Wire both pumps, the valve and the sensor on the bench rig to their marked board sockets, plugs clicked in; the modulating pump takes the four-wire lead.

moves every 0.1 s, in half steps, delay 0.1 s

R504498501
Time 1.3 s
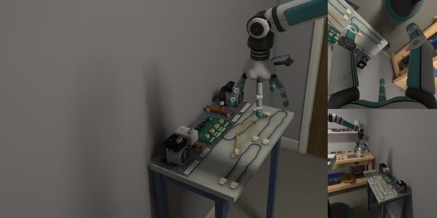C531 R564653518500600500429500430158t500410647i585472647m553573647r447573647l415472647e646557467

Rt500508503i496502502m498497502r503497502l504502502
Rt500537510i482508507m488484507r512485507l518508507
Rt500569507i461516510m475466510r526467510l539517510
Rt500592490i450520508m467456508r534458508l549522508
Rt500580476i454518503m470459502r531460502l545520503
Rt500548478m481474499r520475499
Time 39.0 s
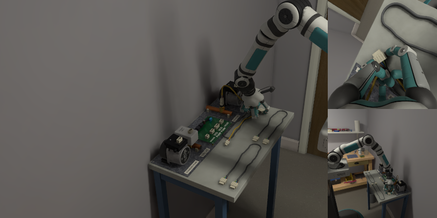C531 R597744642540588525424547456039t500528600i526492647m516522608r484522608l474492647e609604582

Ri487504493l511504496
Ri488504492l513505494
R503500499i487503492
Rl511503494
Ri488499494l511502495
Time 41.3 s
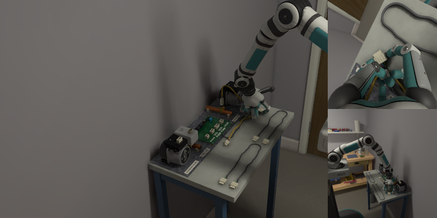C531 R597744642540588525424547456039t500528600i527493641m516522608r484522608l474490647e609604582

hold
hold
Rl502502499
hold
Rl502502498
hold
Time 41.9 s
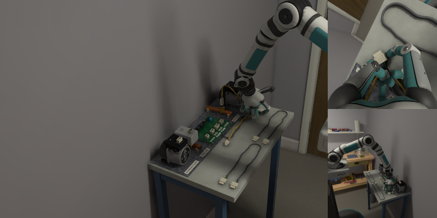C531 R597744642540588525424547456039t500528600i527493641m516522608r484522608l475492647e609604582

Ri497501501l502501500
Ri493501501l506502500
Ri490502497l513504493
Ri488503494l513504493
Ri487503493l513503493
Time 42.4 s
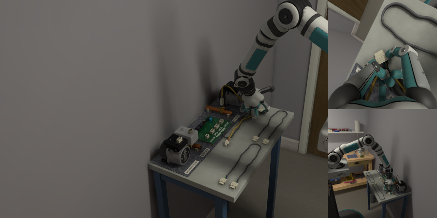C531 R597744642540588525424547456039t500528600i522494642m516522608r484522608l480494645e609604582

Ri487502493l514501492
Rl514500492
hold
hold
hold
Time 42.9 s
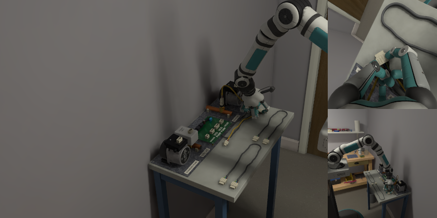C531 R597744642540588525424547456039t500528600i521495640m516522608r484522608l482496643e609604582

R505480496502504505500
R508462491501508514500
R513454482502510524500
R516460472501514531500
R509466464501516535500
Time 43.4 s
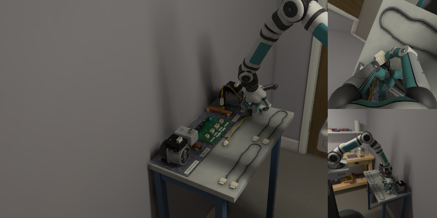C531 R598738640532592524417540460039t500528600i522495641m516522608r484522608l483496642e613596580

R498472458503516536500
R489478455503514536500
R482484455501514535500
R473488458503514536500
R469490457503512536500
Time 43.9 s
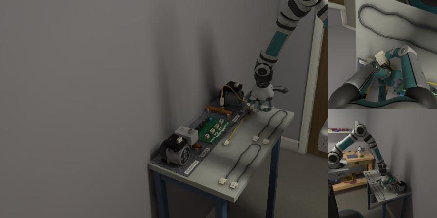C531 R596731629504597524404510474039t500528600i522495641m516522608r484522608l483496642e623582573

R465492455503512536500
R465494455503514536500
R464494454501516535500
R461494451499518534500
R456494455498518536500
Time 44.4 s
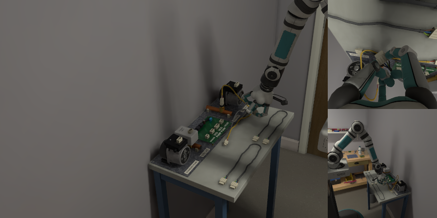C531 R585729618475593528403478487039t500528600i522495641m516522608r484522608l483496642e625577568

R454494463497518535500
R452496471496520532500
R449496476494522531500
R447496484492522530500
R446496490491522529500
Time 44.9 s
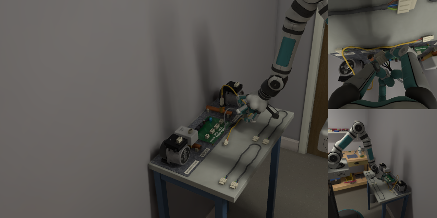C531 R571727608454583532414450506039t500528600i522495641m516522608r484522608l483496642e620578566

R445498496489522528500
R445500499488522530500
R446502502486524529500
R447504505485522526500
R447510509486520524500
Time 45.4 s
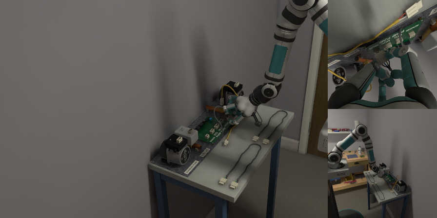C531 R555727607440572536434431530039t500528600i522495641m516522608r484522608l483496642e612584566

R449516513488516521500
R460518514493510512500
R473516512
R487508507
R496502503
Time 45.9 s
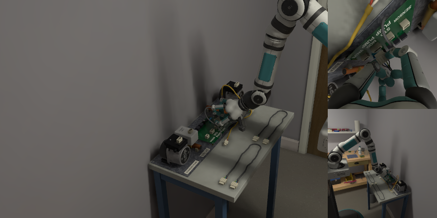C531 R543731611435566537449426543039t500528600i522495641m516522608r484522608l483496642e605592568

hold
hold
hold
R505502503499496513500
R507506504498494524500
R508508502496494523500
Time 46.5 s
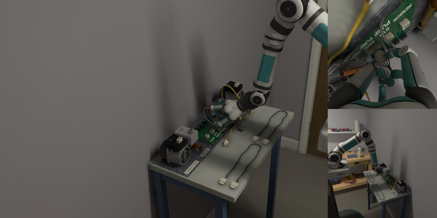C531 R542732611432564537451424543039t500528600i522495641m516522608r484522608l483496642e605594570

R504506500497496517500
R504506500499498511500
R503504499
R501502503
R499500506
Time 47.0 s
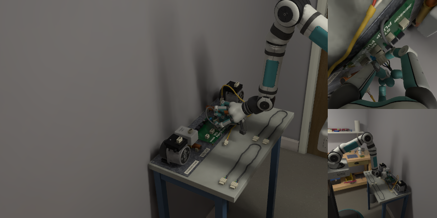C531 R543734612423555533461419543039t500528600i522495641m516522608r484522608l483496642e606600576

R498500508
R499500506
R501502503503500499500
R503504499506500501500
R505504496512500502500
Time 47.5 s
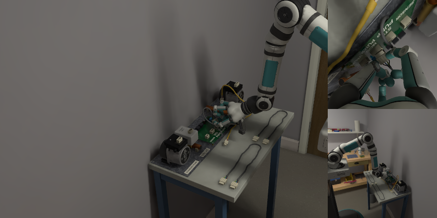C531 R542734613423555533460418542039t500528600i522496641m516522608r484522608l484496642e605601576

R508506491518500505500
R507506488519498506500
R506506490518498505500
R506506494511500501500
R505504496
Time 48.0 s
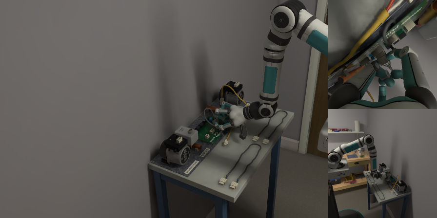C531 R542735612420546540464412530039t500528600i522498641m516522608r484522608l483498642e602606577

hold
hold
R506510494
R508518491
R507518492
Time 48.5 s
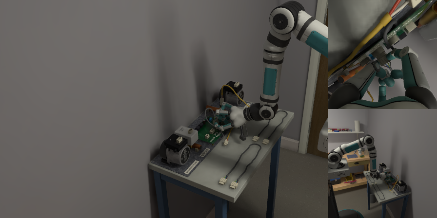C531 R543736611421545541464411528039t500528600i522500640m516522608r484522608l483499641e602607577

R505516496
hold
hold
R501502498
R500498500
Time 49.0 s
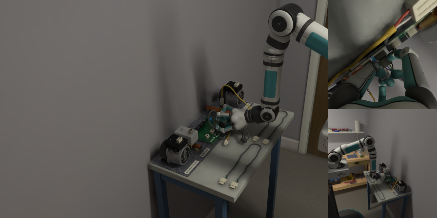C531 R544738610420545541464411528039t500528600i522500640m516522608r484522608l484502640e601609578

R500496500
R500496500
hold
R500498500
hold
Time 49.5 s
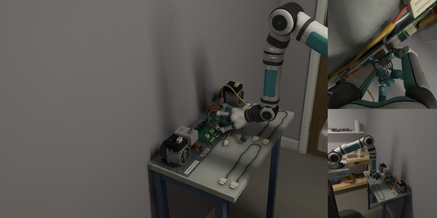C531 R543737611421545541464411528039t500528600i522497641m516522608r484522608l484500641e601608577

hold
Ri505498499l494498499
Ri507496500l495496500
Ri507495501l495494500
Ri507495504l494494500
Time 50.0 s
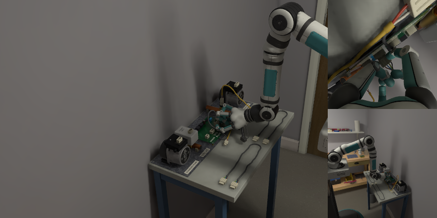C531 R543737611421545541464411528039t500528600i524496639m516522608r484522608l481498640e601607577

Ri499498503l492495504
Ri497500502l490495505
Ri497500502l491497505
Ri500499502l489497505
Ri501499502l488497504
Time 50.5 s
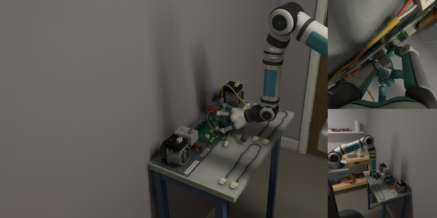C531 R543737610421545541464411528039t500528600i526494643m516522608r484522608l477493642e601607577

R501500503l488497504
Rl487497504
hold
R500498504501500498500l487497504
R496490507499504490500
R492480509496510479500l488498504
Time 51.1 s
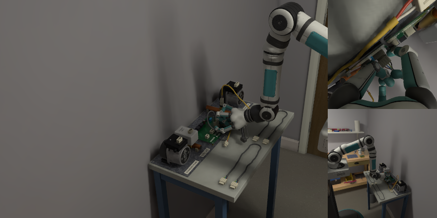C531 R543737610421546541463411528039t500528600i526493645m516522608r484522608l475493642e601607576

R491476511496512475500l490499504
R493476508495510476500l499500502
R495476504496506486500i499500500l507501500
R500476504498502495500i498501500l508501499
R503484504i496501500l507501499
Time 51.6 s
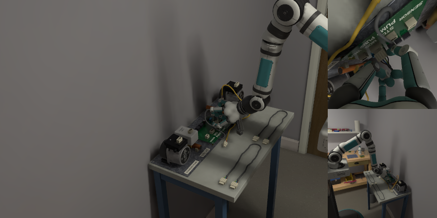C531 R541732612435561545450421535039t500528600i527492645m516522608r484522608l466492647e602595568

Ri495502500
Rl502500499
Ri496501499
Ri498500498
Ri501498498
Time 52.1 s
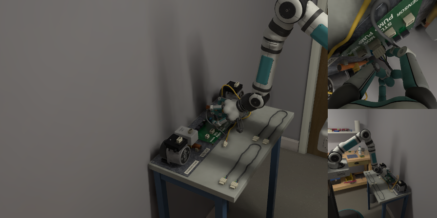C531 R541730613435561545450421535039t500528600i524494646m516522608r484522608l473493645e603593567

Ri505496499
Ri504496500l502500501
Ri495499501l507501501
Ri494501501
Ri494502501l506501501
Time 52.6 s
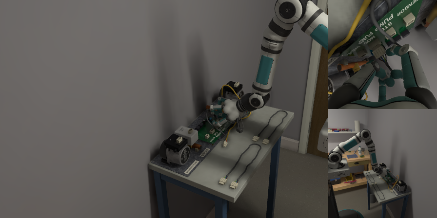C531 R541730613435561545450421535039t500528600i526491644m516522608r484522608l475492646e603593567

Ri494503501l506502500
Ri494503500l506502500
Ri494502500l506502500
Ri493500500l506502500
Ri493499499l507501500
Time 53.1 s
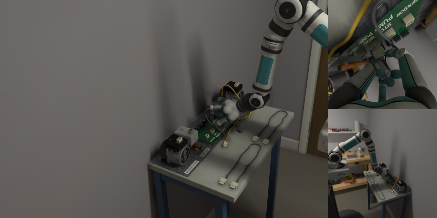C531 R541730612435561545450421535039t500528600i521495647m516522608r484522608l483495647e603593567

Ri494497498l507501499
Ri496494497l507500499
Ri500492498l507499499
Ri501490499l508499498
Ri500491498l510500497
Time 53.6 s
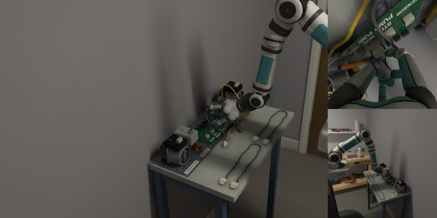C531 R541730613435561545450421535039t500528600i522493647m516522608r484522608l486496649e603593567

hold
hold
hold
hold
R505506496501500498500
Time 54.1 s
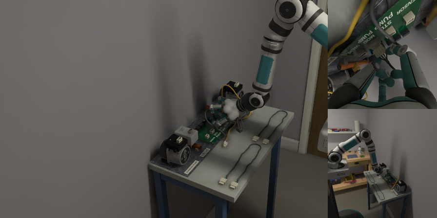C531 R541730613435561545450421535039t500528600i527490647m516522608r484522608l491496648e603593567

R506508494504500497500
R506510494
R507510492502500497500
R508510493504500493500l497497500
R509512491504498493500l495494501
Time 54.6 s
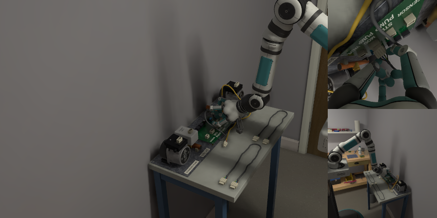C531 R541730612436560547450420534039t500528600i528491647m516522608r484522608l491499648e602594566

R508514493l496492501
R507516495501500498500i495496499l497488500
R505518496i497500500l500489499
R506520494i497502500l504490498
R504520493
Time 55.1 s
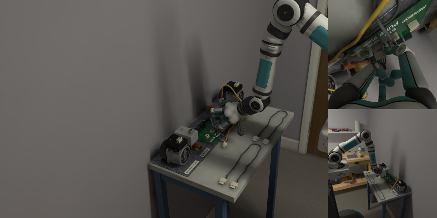C531 R542733612437561549448421531039t500528600i523487646m516522608r484522608l483500647e601595566

R506522494i498500500l509493500
R506524494i498499500l510492500
R503528495l510492500
R503528495l510492500
R500528496l510492500
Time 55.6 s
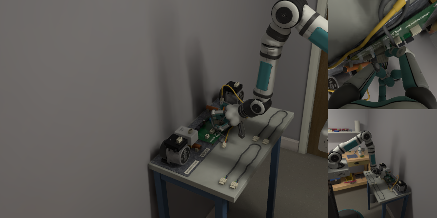C531 R543735611437560549448420531039t500528600i522493646m516522608r484522608l483511646e599598567

R500526496l510492500
R497520496
R496506500
R492490502l502489501
R492482502l499488502
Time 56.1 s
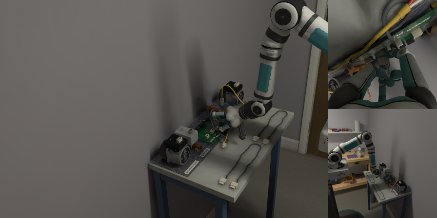C531 R544736611437560549448420531039t500528600i522495645m516522608r484522608l483516646e599599568

R492478502i497498500l497488502
R494478503i497502499l502489500
R496480503i496503499l508491497
R501486503i496503499l515494494
Ri495502499l515494494
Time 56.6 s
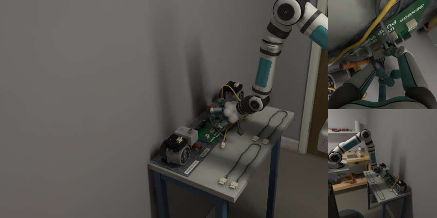C531 R542731611437561548447421532039t500528600i520489646m516522608r484522608l482499649e601594566

R503498499
Ri493503498l511496495
Ri492503497
hold
hold
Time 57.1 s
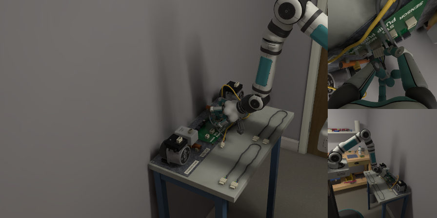C531 R542730612437561548447421532039t500528600i521489647m516522608r484522608l486496648e602593565

R503502499
R503506495504500497500l510497496
R503514490511500492500
R504520489512500491500
R505522491
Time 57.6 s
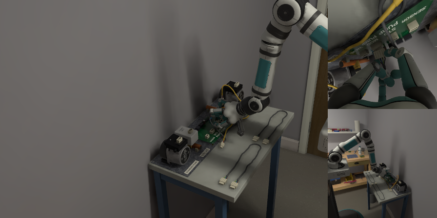C531 R542731611439560552445421527039t500528600i521493647m516522608r484522608l485501647e600594565

R506524494i495497499l510490497
R506526497i495496499l509488498
R507528495i493497498l511489497
R507530495
R505532496
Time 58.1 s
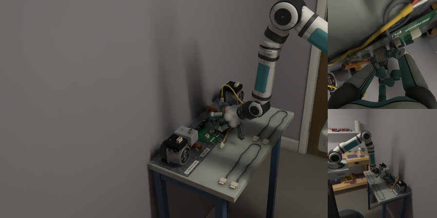C531 R543735610440559553445421526039t500528600i521495647m516522608r484522608l485510644e597598565

R505534496
R503534495
R501528494
hold
R501524498
R502524501
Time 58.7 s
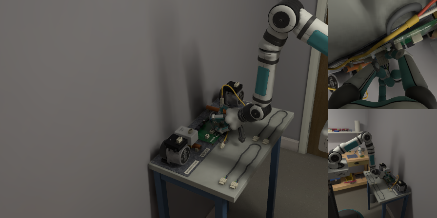C531 R544737609439558554446420526039t500528600i519497646m516522608r484522608l484518642e596600565

R505524503
R503524502
R501524498
hold
hold
R499502502500500500500
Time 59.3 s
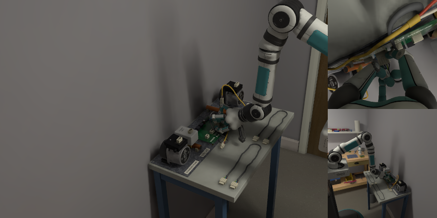C531 R544737609439558554446420525039t500528600i520497646m516522608r484522608l484519642e596601566

hold
hold
hold
hold
Ri500499499l507484500
Ri506498499l494498500
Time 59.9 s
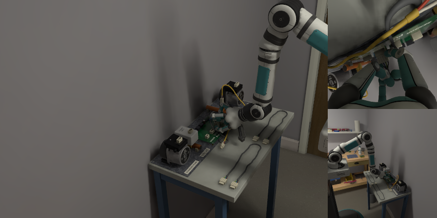C531 R543736610438557554447419525039t500528600i521493647m516522608r484522608l485514643e597600565

hold
Ri506497499
Ri506497501l495493501
Ri503498502l497488502
Ri501498502l497488502
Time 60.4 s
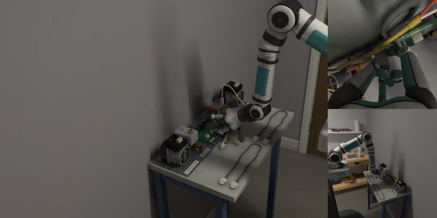C531 R543737610439558554446420525039t500528600i526492645m516522608r484522608l482516640e596600566

R504502500i501498502l497488501
Ri501498502
Ri502498502l497489501
Ri503498502l496488502
Rl493488504
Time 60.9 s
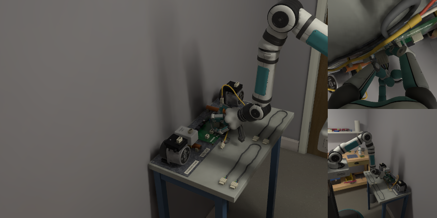C531 R543737610439558554446420525039t500528600i526491648m516522608r484522608l479511637e596600566

Ri502499500l490491506
Ri501499499l486500504
R504494497498502499500i501498499l491505502
R507482495493506501500i501499499l498503501
R511472492487510499500i501499500l504495502
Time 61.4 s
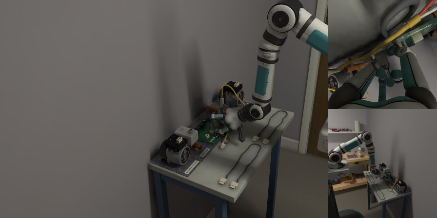C531 R544737609440559553446421527039t500528600i526492647m516522608r484522608l465504643e597600565

R514470492478516499500l506491503
R513474489471520498500l505491502
R513478489469522499500l504494501
R515480490469524499500l503496501
R516482488470524497500
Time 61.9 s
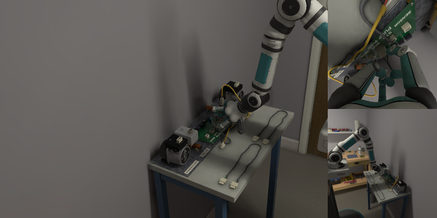C531 R547730606449572547452431554039t500528600i527491647m516522608r484522608l472494646e603588560

R517486486470522497500l501498500
R515488485470522497500
R512488484470524497500
R506488481470524497500
R505492480471524495500
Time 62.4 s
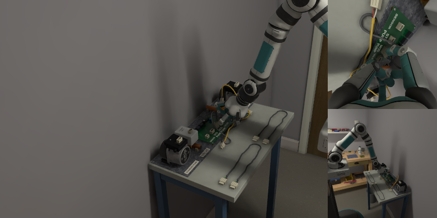C531 R550727602461585535466452581039t500528600i527491647m516522608r484522608l473491646e608581557

R500492479471524495500
R496494479471524495500
R495494481471524495500
R493494480469524494500
R493496480469522494500
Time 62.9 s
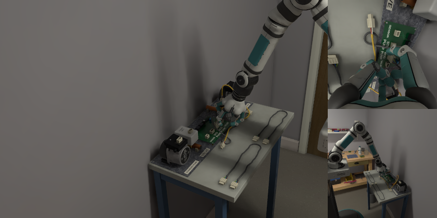C531 R550726595471594517485478596039t500528600i527491647m516522608r484522608l473491646e610579555

R492498482471522495500
R492498482472524493500
R492498482471522491500
R489498482471522491500
R491500483471522491500
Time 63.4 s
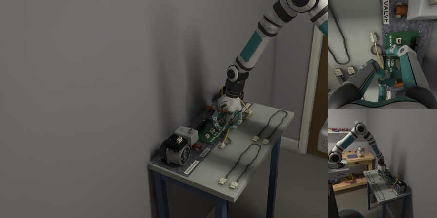C531 R547726589479598496506506600039t500528600i527491647m516522608r484522608l473491646e609581557

R492502482469522490500
R493504484470522488500
R492508486470520488500
R493514487475518488500
R498520492483512493500
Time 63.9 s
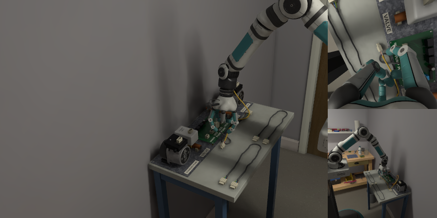C531 R544728584487595472528531591039t500528600i527491647m516522608r484522608l473491646e604588562

R501522494
R502514497498502499500
hold
hold
R502498501
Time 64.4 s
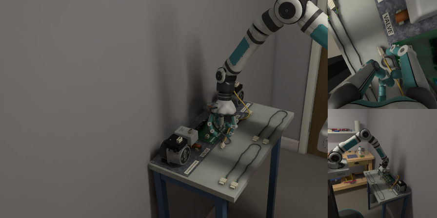C531 R544731583489594468533534588039t500528600i527491647m516522608r484522608l473491646e602593565

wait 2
Ri496501500l504501500
Rl506502501
Rl506502501
Rl505502500
hold
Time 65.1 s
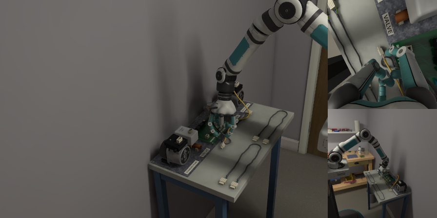C531 R544731583488594468533534588039t500528600i523492647m516522608r484522608l478493647e602593565

hold
hold
hold
hold
R507506495498502515500
R510516490500504528500
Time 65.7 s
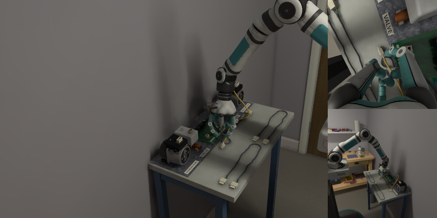C531 R543732583487594468532535588039t500528600i523492647m516522608r484522608l480494647e602593565

R513520489508504530500
R512522491517502528500
R508526493522500522500
R506526494522498514500
R503524495512498507500
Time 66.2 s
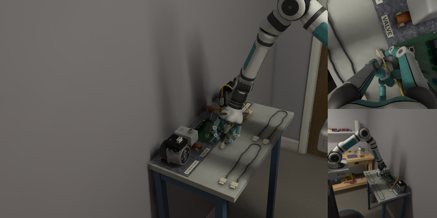C531 R545738581464591479526531592039t500528600i523492647m516522608r484522608l480494647e604590565

R500520496
R498512499502500501500
hold
hold
hold
hold
